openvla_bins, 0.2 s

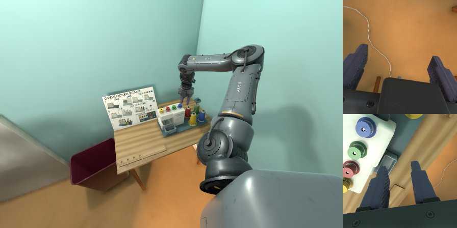R 97 -85 825, 0 72 70, 89 31 -33, 34. L -302 609 510, 0 72 69, 7 -69 72, 94. Base. Head -86 44. Camera 802, 0 -72 -69

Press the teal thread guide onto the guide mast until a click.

116 135 120 128 128 128 93 128 128 128 128 128 128 255 128 128 128 128 128
